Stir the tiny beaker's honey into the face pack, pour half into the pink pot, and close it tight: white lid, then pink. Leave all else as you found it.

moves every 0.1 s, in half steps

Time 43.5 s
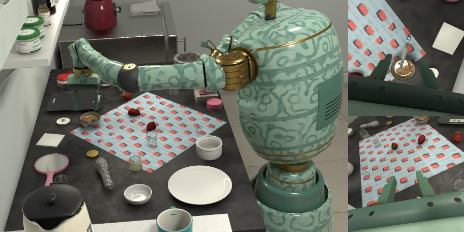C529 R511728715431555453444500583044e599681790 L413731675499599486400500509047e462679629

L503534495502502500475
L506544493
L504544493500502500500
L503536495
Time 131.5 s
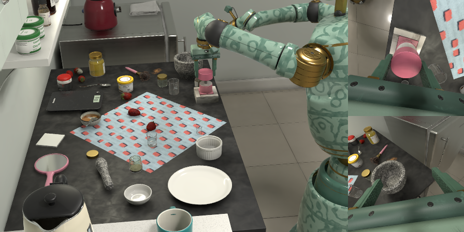C529 R533714797424552540547499588110e645684790 L526730736500600500401500488059e533658666

L503532486
L501528494
L500524498
L502518498
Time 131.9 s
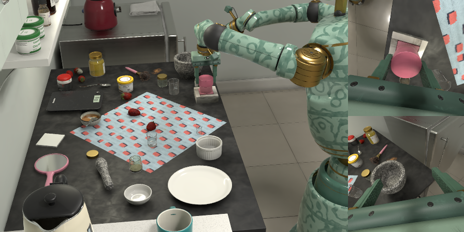C529 R533714797425552540547499588110e645684790 L526736735500600500401500488059e532661666

hold
L502502500
hold
hold
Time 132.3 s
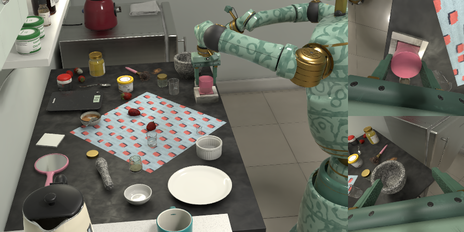C529 R533714797424552540547499588110e645684790 L526737735500600500401500488059e532662666

hold
L500502500
L500504500500506500500
L500504500500520500500
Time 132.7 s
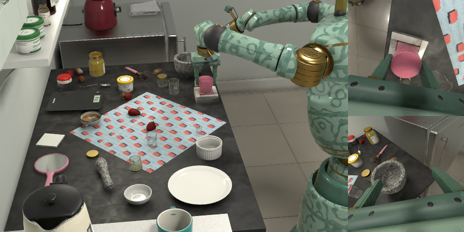C529 R533714797424552540547499588110e645684790 L526737735500600500400500492059e532662666

L502504500500544500500
L502504500500574500500
L502504500500592500500
L500504500500600500500
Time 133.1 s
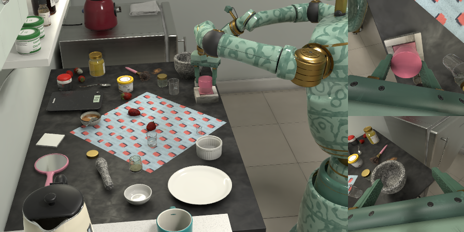C529 R533714797424552540547499588110e645684790 L527737735500600500411500545059e530666665

L500502500500600500500
L500502500500600500500
L500504500500600500500
L502504502502602500500
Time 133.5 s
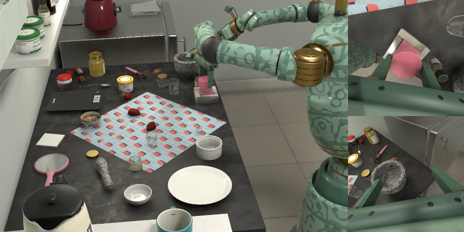C529 R533714797424552540547499588110e645684790 L527737735501600500463501593059e530671664

L502504502502602500500
L502502502502602500500
L502502502502600500500
L502504502502600500500
